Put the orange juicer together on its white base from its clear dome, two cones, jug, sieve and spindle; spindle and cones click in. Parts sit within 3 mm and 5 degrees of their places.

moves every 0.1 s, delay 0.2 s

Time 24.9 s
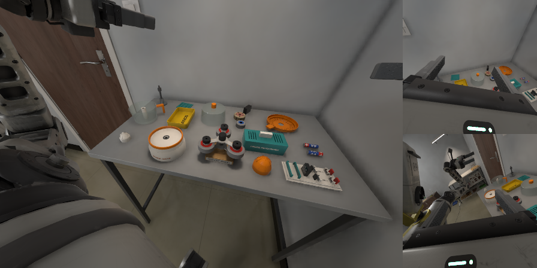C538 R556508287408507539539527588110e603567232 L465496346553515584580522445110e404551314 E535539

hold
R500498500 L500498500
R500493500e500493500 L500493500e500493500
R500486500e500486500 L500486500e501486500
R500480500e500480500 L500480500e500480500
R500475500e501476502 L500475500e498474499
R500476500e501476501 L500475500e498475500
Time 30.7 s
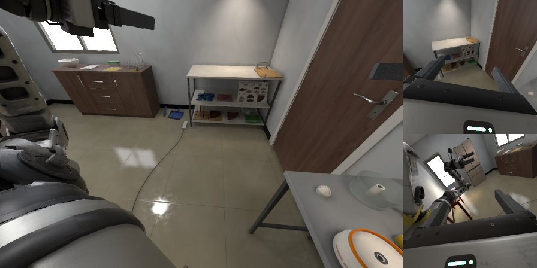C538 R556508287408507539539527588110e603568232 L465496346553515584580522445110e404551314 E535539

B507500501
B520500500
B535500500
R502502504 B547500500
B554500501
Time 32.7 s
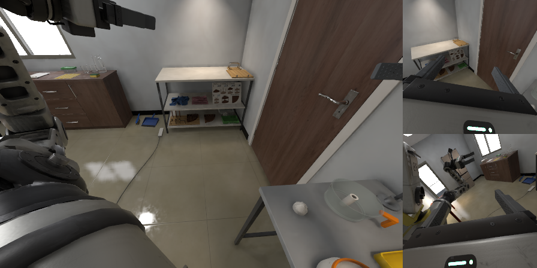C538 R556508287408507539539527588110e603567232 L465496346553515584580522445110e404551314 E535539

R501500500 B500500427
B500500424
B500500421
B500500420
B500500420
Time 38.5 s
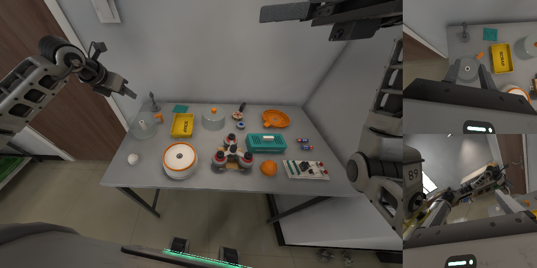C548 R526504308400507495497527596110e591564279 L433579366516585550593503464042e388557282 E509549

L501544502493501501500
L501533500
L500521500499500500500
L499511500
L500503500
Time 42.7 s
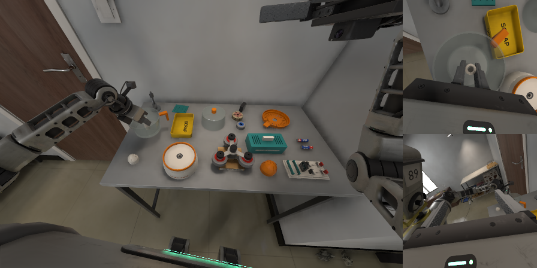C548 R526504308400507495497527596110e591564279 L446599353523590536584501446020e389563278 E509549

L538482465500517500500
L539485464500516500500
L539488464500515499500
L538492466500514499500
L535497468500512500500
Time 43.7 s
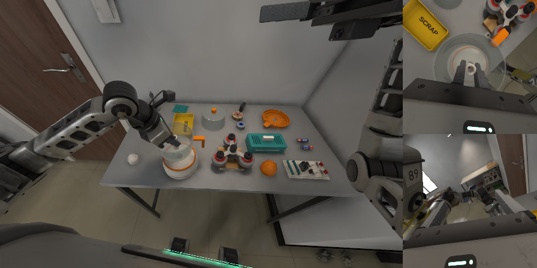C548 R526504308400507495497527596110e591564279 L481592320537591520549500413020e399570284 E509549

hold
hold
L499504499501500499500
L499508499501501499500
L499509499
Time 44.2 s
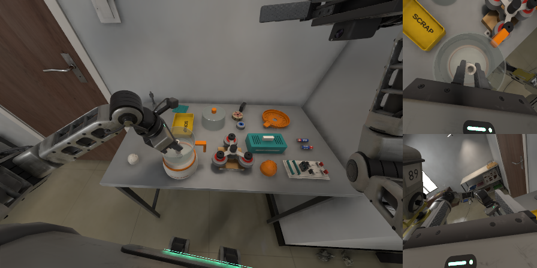C548 R526504308400507495497527596110e591564279 L481595320537591521549500413020e398570283 E509549

L500509499
L500508500
L500506500
L499504501
hold
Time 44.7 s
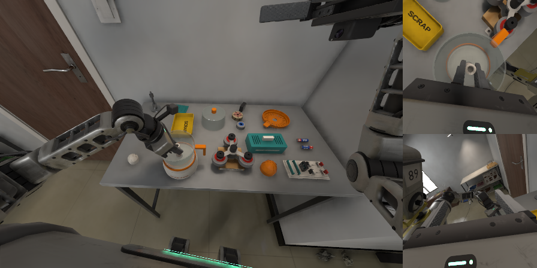C548 R526504308400507495497527596110e591564279 L481600319538590521548500412020e397571281 E509549

hold
L500500500500500500500
hold
hold
hold
L500500500500500500518
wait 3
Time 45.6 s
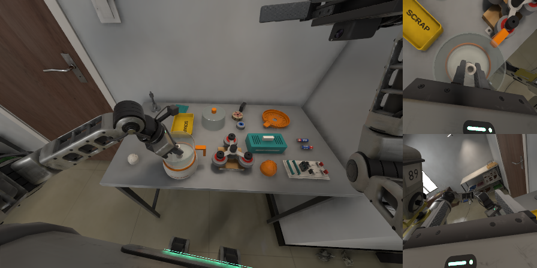C548 R526504308400507495497527596110e591564279 L481600319538590521548500412037e397571281 E509549

L500498500
L499492500
L499484501
L499474501
L497468506500499500500
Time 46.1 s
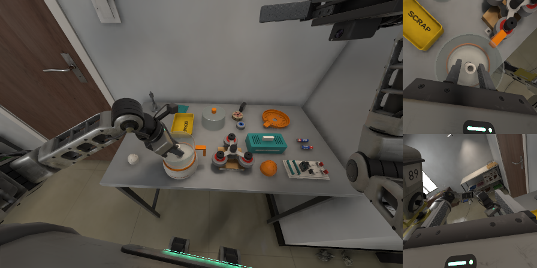C548 R526504308400507495497527596110e591564279 L481597319538590521548500412038e397570282 E509549

L491470519500495500500
L485475532501492500500
L480480542501489499500
L476485547501487499500
L475488549502485499500
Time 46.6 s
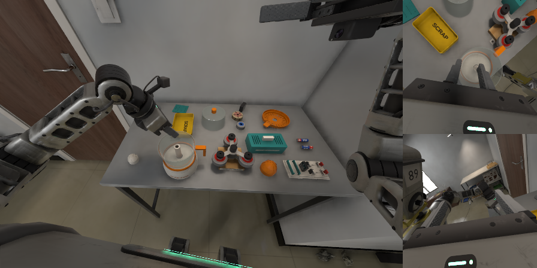C548 R526504308400507495497527596110e591564279 L475582332536590526558500419038e398564289 E509549

L475491549502483499507
L475493549502483500500
L475494549502482500500
L475496550502482499500
L474498550502482499500
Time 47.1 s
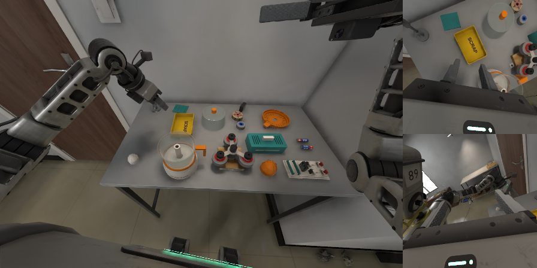C548 R526504308400507495497527596110e591564279 L461577360527589538580501441045e401560294 E509549

L474499550502482499500
L475501549502482500500
L475503549502483500500
L474505549502484500500
L474509549502485500500
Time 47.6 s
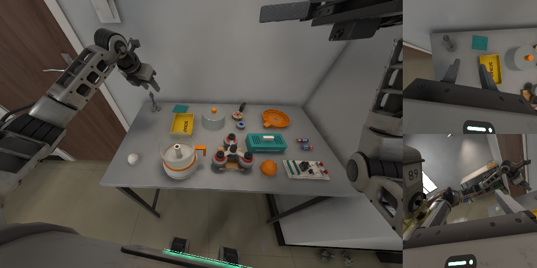C548 R526504308400507495497527596110e591564279 L447576388514587547596500471045e409556303 E509549

L477515545502487500500
L482522537502489500500
L487524525502492500500
L494521512
L499515503
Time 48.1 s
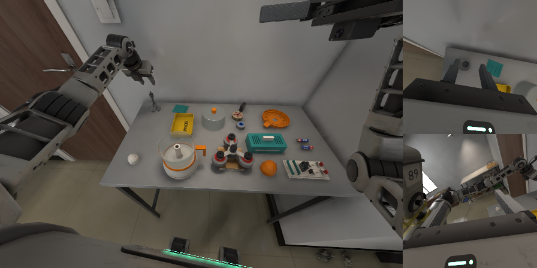C548 R526504308400507495497527596110e591564279 L436586409504586550600500493045e423549311 E509549

hold
hold
L500500500
hold
L500502500
L499506498
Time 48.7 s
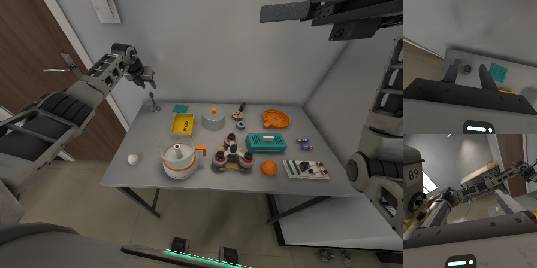C548 R526504308400507495497527596110e591564279 L436589410503586551600500493045e423551311 E509549

L500511497
L500517498
L500519499
L500517500
L500512500
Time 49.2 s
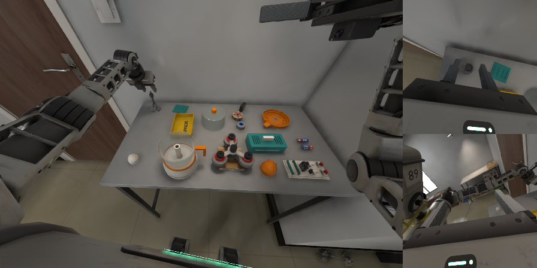C548 R526504308400507495497527596110e591564279 L436596409503586551600500493045e423554310 E509549

L500508500
L500505500
hold
hold
L500500500500500500464
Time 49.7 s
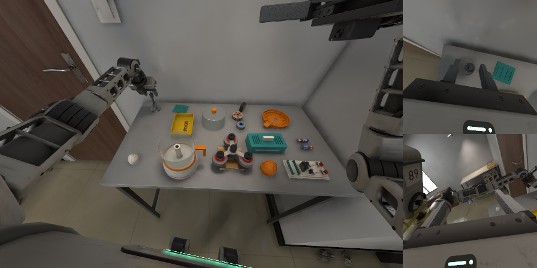C548 R526504308400507495497527596110e591564279 L436600409503586551600500493045e424555310 E509549

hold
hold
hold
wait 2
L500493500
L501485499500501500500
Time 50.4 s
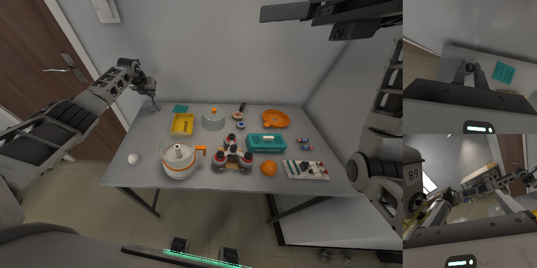C548 R526504308400507495497527596110e591564279 L436600409503586551600500493019e424555310 E509549

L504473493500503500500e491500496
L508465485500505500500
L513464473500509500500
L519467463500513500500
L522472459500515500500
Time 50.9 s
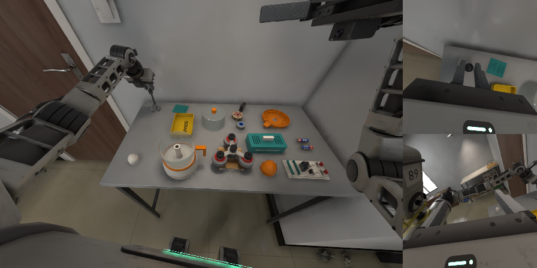C548 R526504308400507495497527596110e591564279 L439585402508586551599500485008e416555307 E509549

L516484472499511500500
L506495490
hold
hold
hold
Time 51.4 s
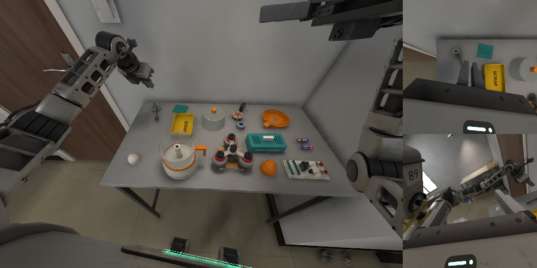C548 R526504308400507495497527596110e591564279 L446578391515586549595501470008e409557302 E509549

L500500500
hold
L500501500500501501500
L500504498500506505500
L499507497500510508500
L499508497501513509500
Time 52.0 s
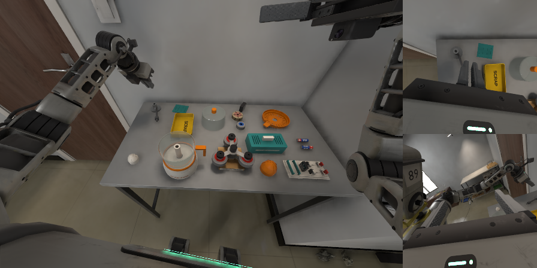C548 R526504308400507495497527596110e591564279 L446578390514586548594504466008e409556302 E509549

L499509497501514510500
L498509497500514511500
L499507497500514511500
L499507497500514511500
L499507498500515510500
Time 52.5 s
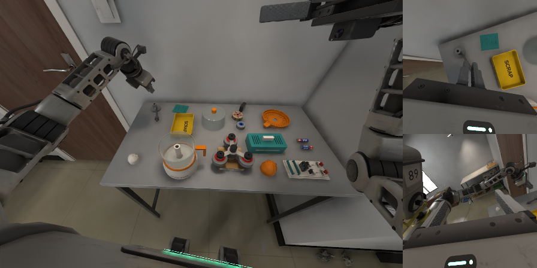C548 R526504308400507495497527596110e591564279 L445583389509588546580521444008e408556302 E509549

L499506498500515510500
L499506498500514511500
L499506498501514511500
L499506498501514510537
L499506498500514510500
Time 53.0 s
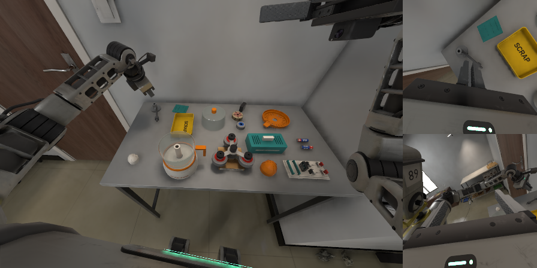C548 R526504308400507495497527596110e591564279 L444587387504589545555536425008e407555302 E509549

L499506499500514511500
L499506499500514511500
L499506498500514511500
L499505498500514510500
L499505499500514510500
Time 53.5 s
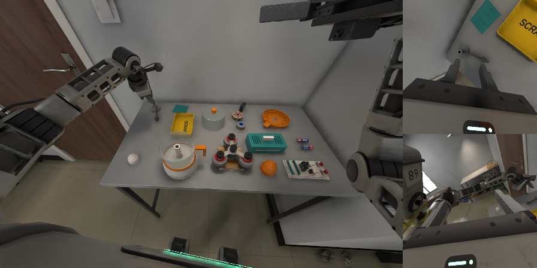C548 R526504308400507495497527596110e591564279 L444590387498589545524545414045e407554302 E509549

L499505499500515511500
L499505499501515511500
L499505499501514510500
L499506499500514510500
L500505500500514511500
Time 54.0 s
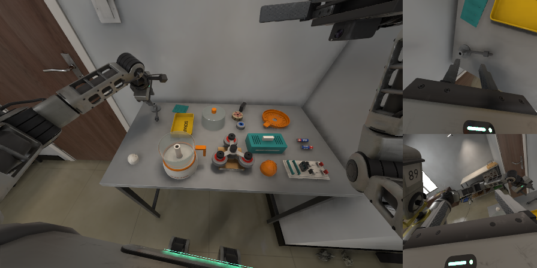C548 R526504308400507495497527596110e591564279 L443593386493588548490547412045e405553301 E509549

L500505500500514511500
L500506499500514511500
L499506499500514510500
L499506500500514510500
L499506500501514511500
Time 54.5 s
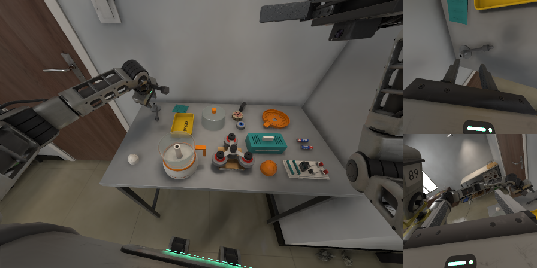C548 R526504308400507495497527596110e591564279 L443596386488585551457542420045e405553301 E509549

L500506499501515511500
L500505499500515510500
L499506500500514510500
L499506500500514511500
L500506500500514511500
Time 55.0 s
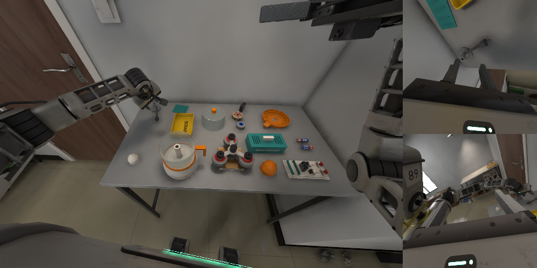C548 R526504308400507495497527596110e591564279 L442599386486582555429531437045e403552300 E509549

L500506500500514511500
L500507500501514511500
L500507500501514510500
L500508500500515510500
L500509500500514510500
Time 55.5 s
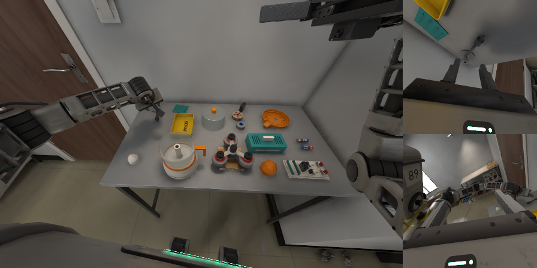C548 R526504308400507495497527596110e591564279 L442603385485578560410514459045e402552299 E509549

L500510500500512510500
L500512500500510508500
L500514500
L500512500
L500507500500500500500
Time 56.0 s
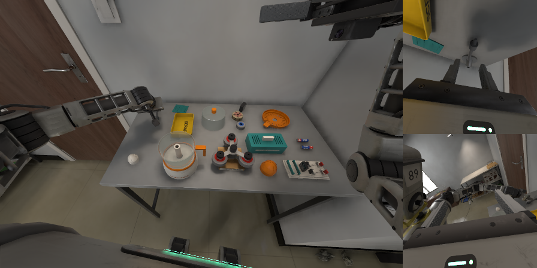C548 R526504308400507495497527596110e591564279 L442609386486576563402500478045e402553299 E509549

hold
L500500500
hold
L500501499
L501505498
L501510498
L500515498
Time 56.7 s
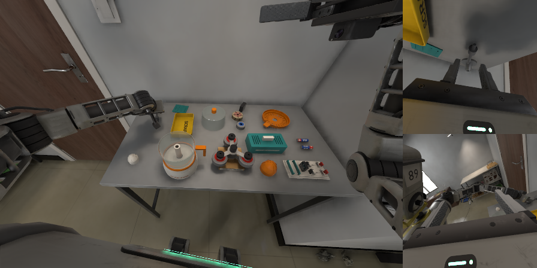C548 R526504308400507495497527596110e591564279 L443612385486576563402500479045e402554299 E509549

L500517498
L501515499
L501511500
L500509500
L500506500
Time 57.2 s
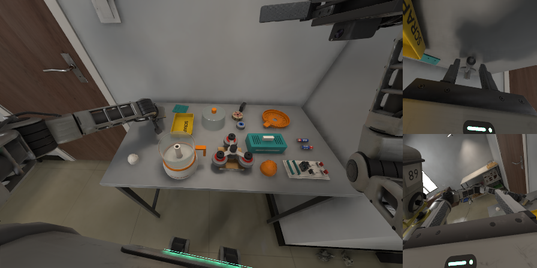C548 R526504308400507495497527596110e591564279 L443620385486576563402500478045e404557298 E509549

hold
hold
L500500500500499500464
hold
L500500500500500500500
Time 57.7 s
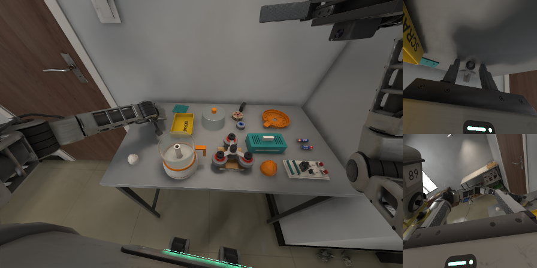C548 R526504308400507495497527596110e591564279 L443621384486576563402500478027e405558299 E509549

hold
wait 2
L500494500
L500486498499499499500
L503476494495497495500
L505469490491494491500
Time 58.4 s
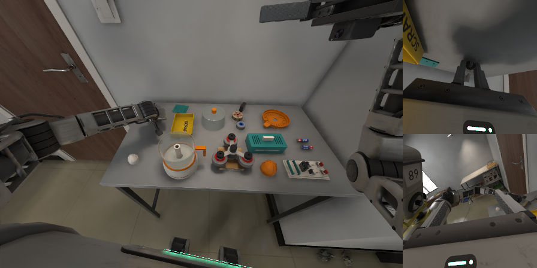C548 R526504308400507495497527596110e591564279 L443619384486576563403500478019e404557298 E509549

L508468486489493489500
L509471483489492489500
L510474482489492489500
L510476482488492489500
L510478481488492489500
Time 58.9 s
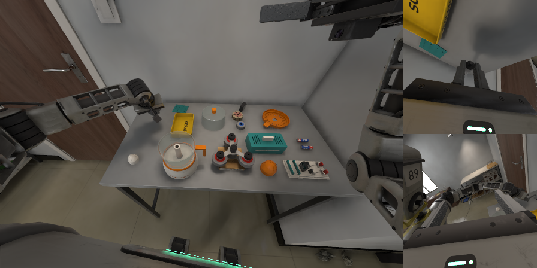C548 R526504308400507495497527596110e591564279 L446603377493588547407512465019e400549299 E509549

L511479481489492489500
L512480481489492489500
L512482481488492489500
L512483480488493489500
L511483480489493489500
